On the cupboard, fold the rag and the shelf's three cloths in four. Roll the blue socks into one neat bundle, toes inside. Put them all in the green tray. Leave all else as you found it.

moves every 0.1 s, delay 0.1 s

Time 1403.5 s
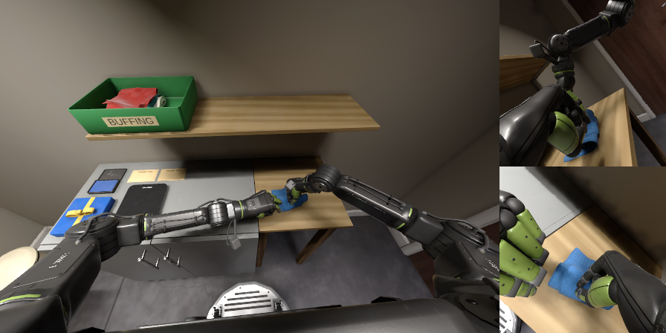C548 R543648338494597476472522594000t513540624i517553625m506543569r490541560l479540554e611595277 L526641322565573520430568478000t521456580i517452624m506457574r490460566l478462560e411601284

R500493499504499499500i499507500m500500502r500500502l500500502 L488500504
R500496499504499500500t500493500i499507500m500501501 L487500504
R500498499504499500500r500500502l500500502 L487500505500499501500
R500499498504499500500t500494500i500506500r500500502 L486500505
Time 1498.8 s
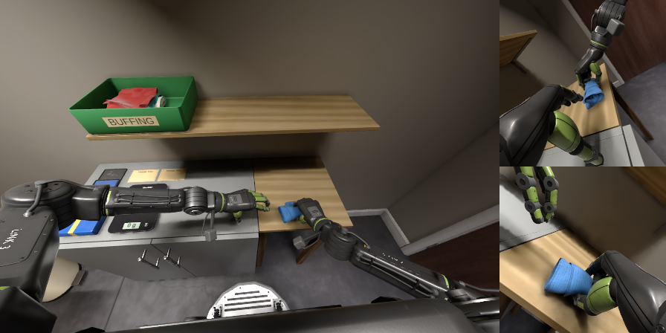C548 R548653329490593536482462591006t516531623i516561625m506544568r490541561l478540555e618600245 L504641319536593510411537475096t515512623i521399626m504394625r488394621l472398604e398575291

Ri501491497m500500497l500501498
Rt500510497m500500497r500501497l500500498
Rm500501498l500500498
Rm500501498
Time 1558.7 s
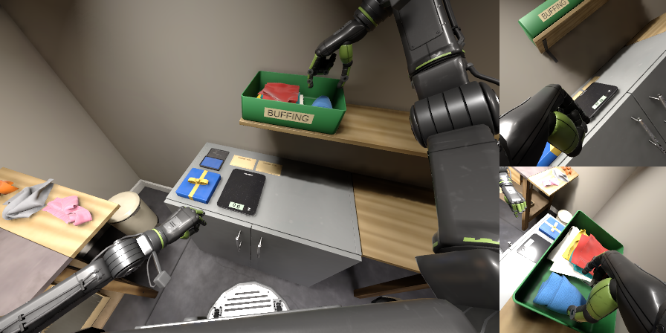C549 R553551372510599494405511530042t515508624i515586625m506544575r490540566l479539559e583541310 L458640306531588536443547432000t521456581i517452625m506457574r490460566l478461560e377597221

R500487494502501504500
R500491495502501503500
R500494496
R501497498
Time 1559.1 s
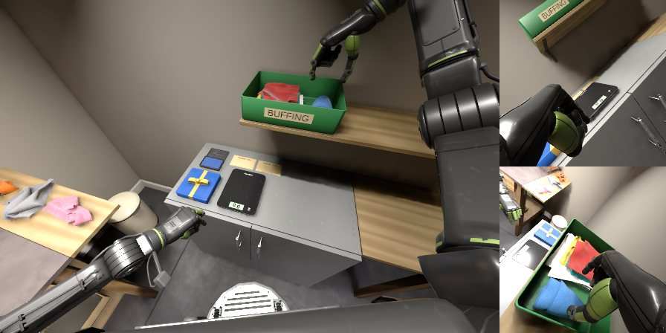C549 R552545370504600498406504533042t515508624i515586625m506544575r490540566l479539559e585541309 L458640306531588536443547432000t521456581i517452625m506457574r490460566l478461560e377597221

hold
hold
R500499498
hold
Rt500497500i500503500
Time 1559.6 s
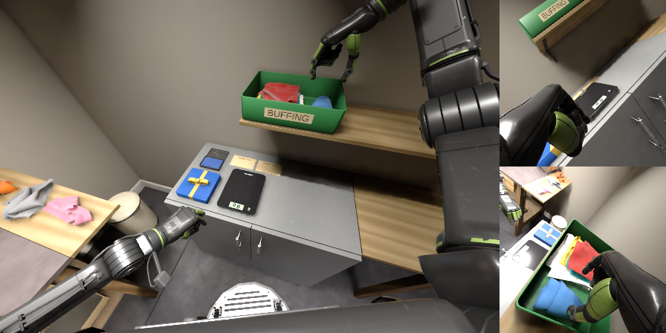C549 R552545370504600498406504533042t515508624i515586625m506544575r490540566l479539559e585540309 L458640306531588536443547432000t521456581i517452625m506457574r490460566l478461560e377597221

R500498496500501501500
R499497494t500495500i500505500
R498496490501501502500
R496494486502501503500t500495500i500504500
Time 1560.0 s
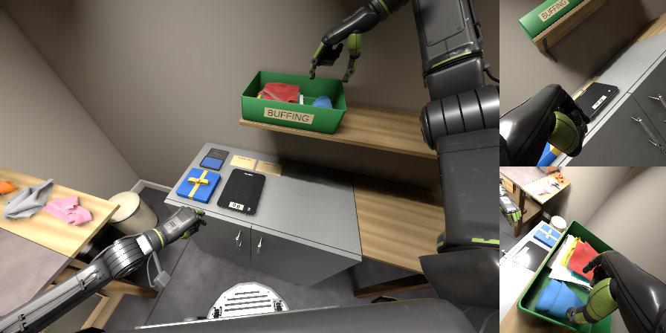C549 R552544369502600498406503534048t515504624i515590625m506544575r490540566l479539559e586541308 L458640306531588536443547432000t521456581i517452625m506457574r490460566l478461560e377597221

R496493483502502503500i500503500
R495492481501503503500t500496500i500504500
R495491479501503504500t500497500i500503500
R494491478502503504500t500496500i500505500
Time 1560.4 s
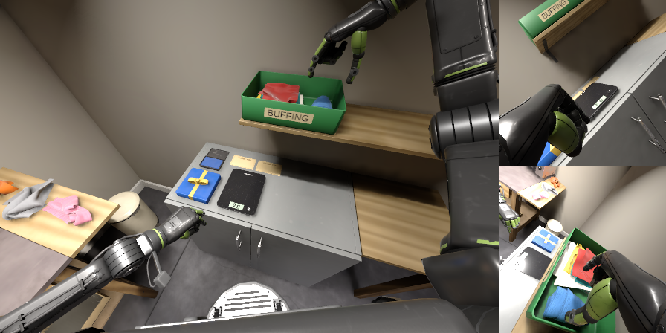C549 R550541362498600500407498537056t515499624i515595625m506544575r490540566l479539559e592545306 L458640306531588536443547432000t521456581i517452625m506457574r490460566l478461560e376597221

R494491478502502504500t500497500i500503500
R495491478501502504500t500495500i500504500
R495491479501503504500t500497500
R495492480502503504500t500496499i500504499
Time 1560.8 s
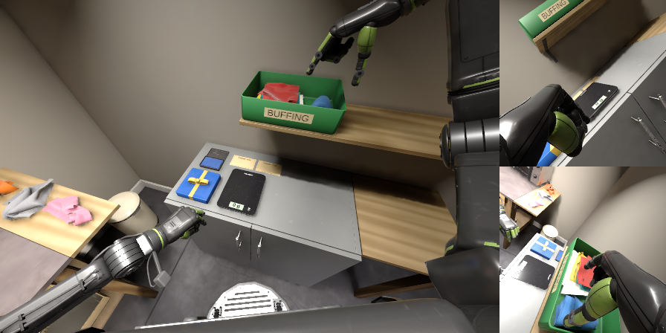C549 R547538353492600503409492541065t515493624i515601625m506544575r490540566l479539559e597548303 L458640306531588536443547432000t521456581i517452625m506457574r490460566l478461560e376597221

R495493483501502504500
R496494486501501503500t500496499i500504499e508499494
R498495490501501502500e506499496
R499496492
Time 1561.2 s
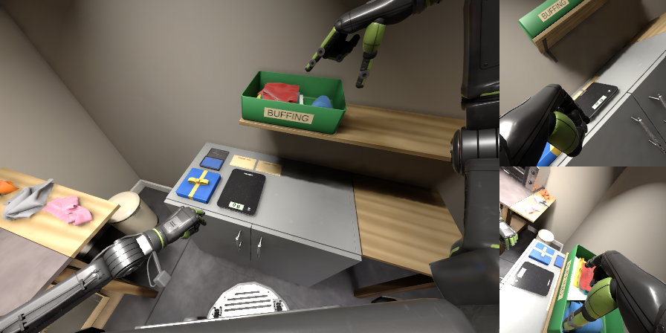C549 R545535346488599506411486543070t515489623i515605624m506544575r490540566l479539559e601550300 L458640306531588536443547432000t521456581i517452625m506457574r490460566l478461560e376597221

hold
hold
hold
hold
R500499496500501500500
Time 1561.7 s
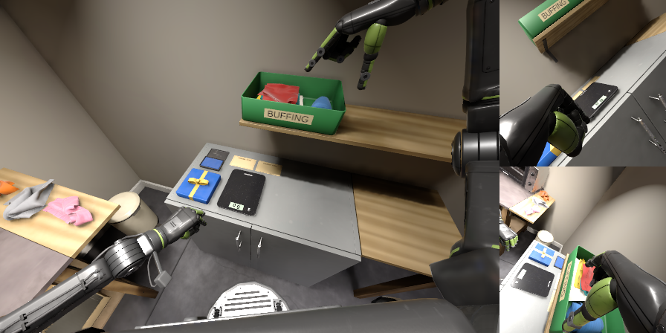C548 R545532346487599506412486545072t515488623i515606624m506544575r490540566l479539559e602548300 L459637309531588536442547433000t521456581i517452625m506457574r490460566l478461560e376594225

R501499493
R503500489501502501500
R504501486501504502500
R504502482501505502500
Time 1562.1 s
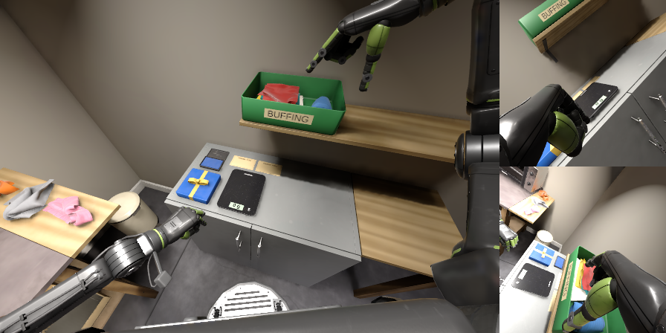C548 R546532344487599507413485547072t515488623i515606624m506544575r490540566l479539559e604548299 L459637309531588536442547433000t521456581i517452625m506457574r490460566l478461560e376594225

R505502479501505502500
R506502476502505502500
R506502475502506502500
R506503474501506502500
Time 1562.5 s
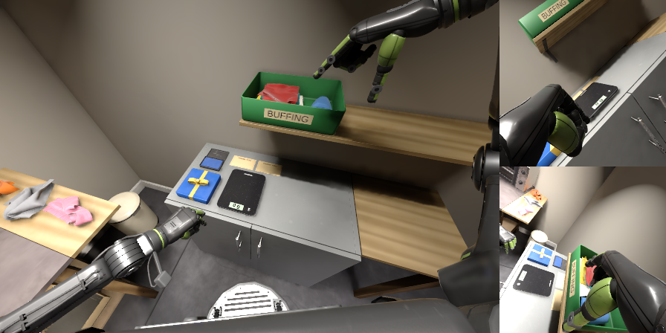C548 R548534336485598511417481553072t515488623i515606624m506544575r490540566l479539559e611551292 L459637309531588535442547433000t521456581i517452625m506457574r490460566l478461560e376594225

R506502473501506503500
R506503474501506503500
R506503475501506502500
R506502476501506502500
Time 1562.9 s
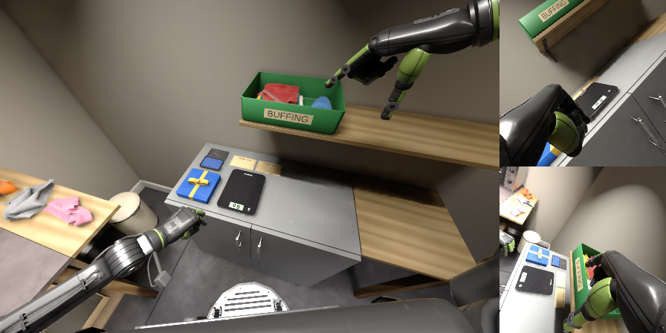C548 R550535325482597515424477561072t515488623i515606624m506544575r490540566l479539559e618553282 L458637309531588536442547433000t521456581i517452625m506457574r490460566l478461560e376594225

R505502478501506502500
R504501481501504502500
R503501484501503501500
R502501489500503501500
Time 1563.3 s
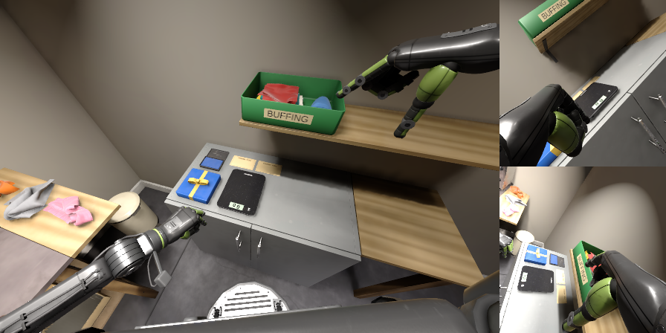C548 R552537316481596519430473566072t515488623i515606624m506544575r490540566l479539559e624553272 L458637309531588536442547433000t521456581i517452625m506457574r490460566l478461560e375594225

R502500493500502501500
hold
hold
hold
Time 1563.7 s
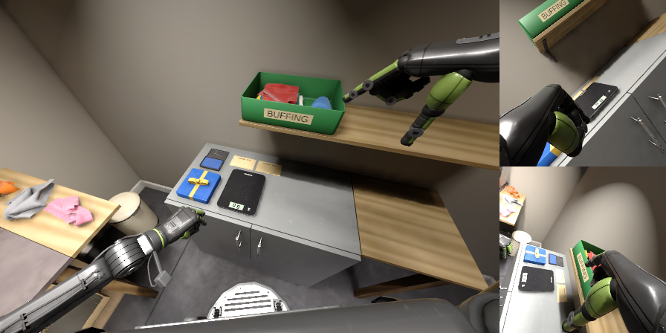C548 R553537313480596520432472568072t515488623i515606624m506544575r490540566l479539559e626553267 L458637309531588536442547433000t521456581i517452625m506457574r490460566l478461560e376594225

R499499499
hold
Lt500500507i499491502m500500504r500500501
Lt498509529i499472505m499496521r500502513l500502505
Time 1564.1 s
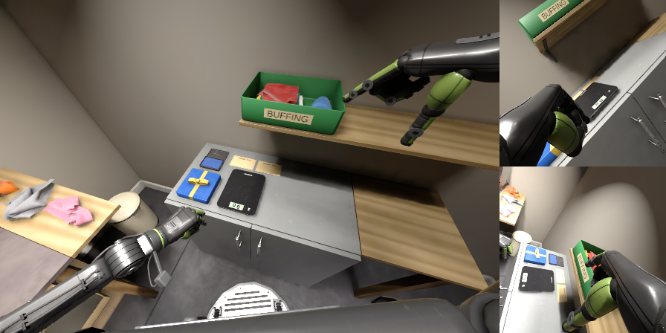C548 R553537313480596519432472568072t515488623i515606624m506544575r490540566l479539559e626553267 L458637309531588536442547433000t521456581i517452625m506457574r490460566l478461560e376594225

Lt495533542i499456502m498475542r499491538l500499526
Lt495551532i503454498m498452543r498454553l497474546
Lt497543513i503473497m499445526r498436538l493445538
Lt499525500i503489498r499448513l493441514
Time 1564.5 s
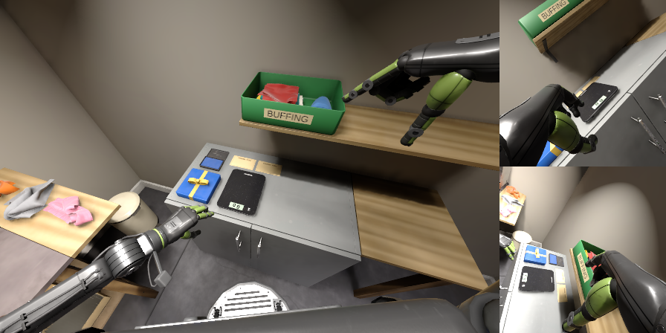C548 R553537313480596519432472568072t515488623i515606624m506544575r490540566l479539559e626553267 L458637309531588536442547433068t516496625i518405627m504421623r488433619l475449602e376594225

Lt499510498i503493498m500482500r500480500l499466497
Li502494498m500494499r500491498l501487495
Lr500495499l501493496
hold
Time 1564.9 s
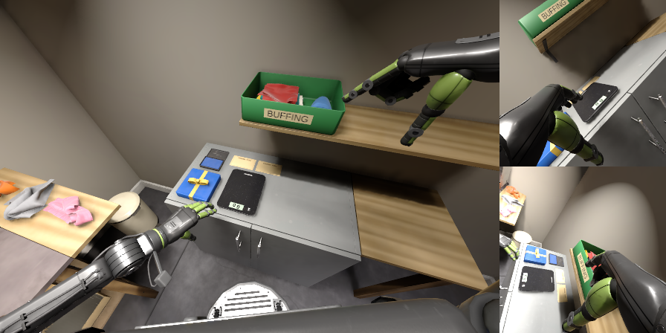C548 R553537313480596519432472568072t515488623i515606624m506544575r490540566l479539559e626553267 L458637309531588536442547433096t515512623i521397625m504394625r488396622l472401605e376594225

hold
hold
hold
hold
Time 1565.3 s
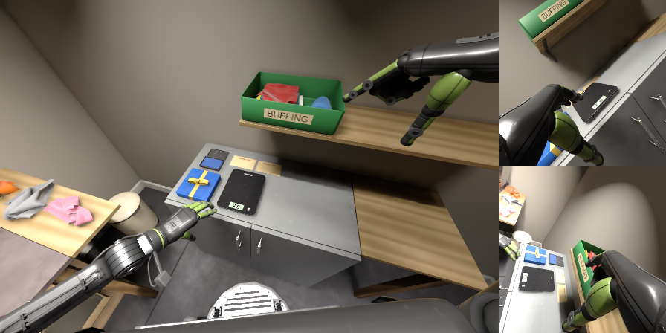C548 R553537313480596519432472568072t515488623i515606624m506544575r490540566l479539559e626553267 L458637309531588536442547433096t515512623i521397625m504394625r488394622l472399604e376594225

hold
hold
hold
hold
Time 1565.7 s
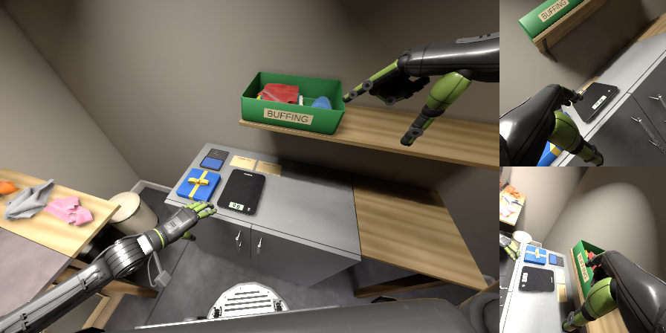C548 R553537313480596519432472568072t515488623i515606624m506544575r490540566l479539559e626553267 L458637309531588536442547433096t515512623i521397625m504394625r488394622l472399604e376594225

done
